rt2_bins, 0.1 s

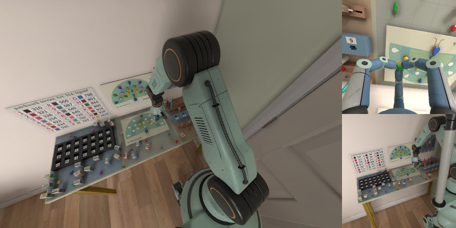R 475 69 877, 0 -1 -100, 38 93 -1, 13, tips 0 -15 132, 13 7 132, -12 7 132. Base. Camera 38 179 1532, 54 -25 -81, -42 -91 0

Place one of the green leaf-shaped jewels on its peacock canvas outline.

0 131 150 127 128 128 137 255 128 128 128 128 128 128 128 128 128 128 128 128
